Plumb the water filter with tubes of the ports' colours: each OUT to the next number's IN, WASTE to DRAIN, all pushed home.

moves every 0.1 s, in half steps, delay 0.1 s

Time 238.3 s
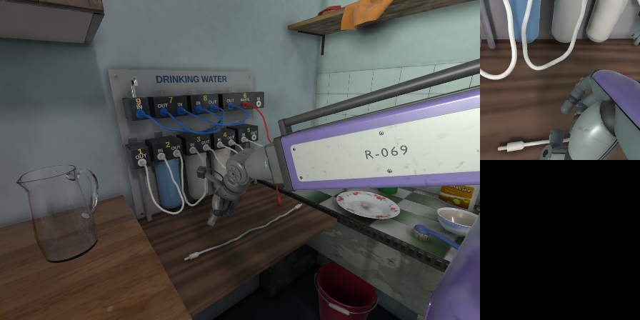C518 R470595386460591486491511599009t518528604i518568605m506536587r491531578l481532570e513541349

R484562488516474503500
R491540496512480503500
R498520499
hold
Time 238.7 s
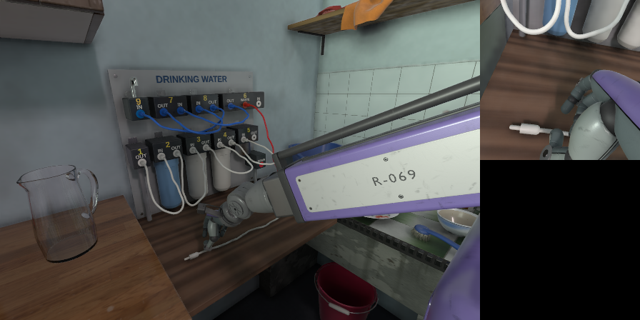C518 R467607383460591490473499596009t518528604i518568605m506536587r491531578l481532570e514552347

hold
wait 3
R501498503
hold
hold
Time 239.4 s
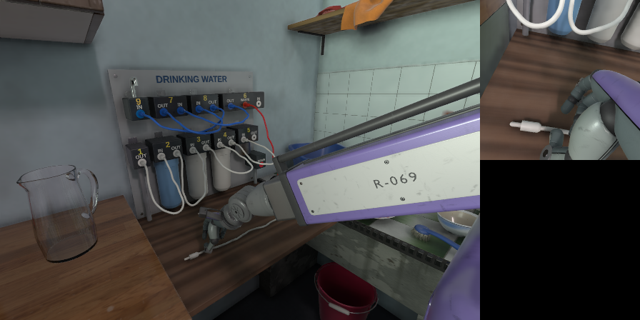C518 R467607383460591490473499596009t518528604i518568605m506536587r491531578l481532570e514552348

hold
R496514500498498504500t500503501i500497500
R491530500497498505500t500504500i501495499
R491536500497498505500
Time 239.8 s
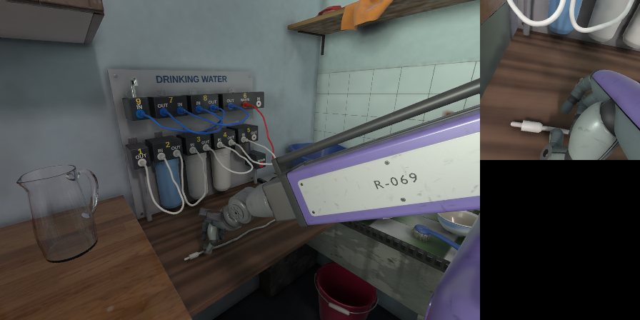C518 R465610383459590488472500596006t518530604i518565605m506536587r491531578l481532570e513555349

R492532498t500501499i500498499r500500499
R492526498499500502500t500507496i501492496m500499497r500499496l501499498
R493520497499500502500t500500501i500499500m499500500r500500499l501500500
R496510498t500501500i500498500m499500500
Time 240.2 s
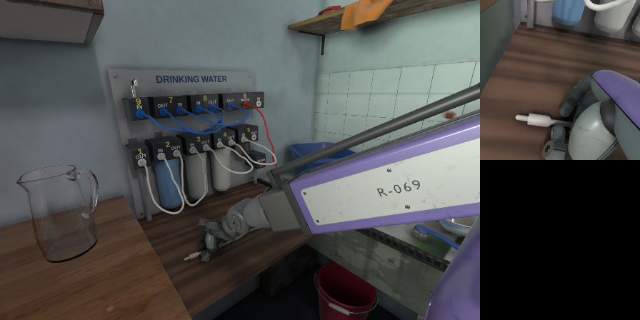C518 R463616383457589487472500596000t518535602i519559602m506536585r491531577l482532569e512560349

Rt500498502i499504502m500501501r500500501
R500500500r500500501l500501502
Rt499498501
hold
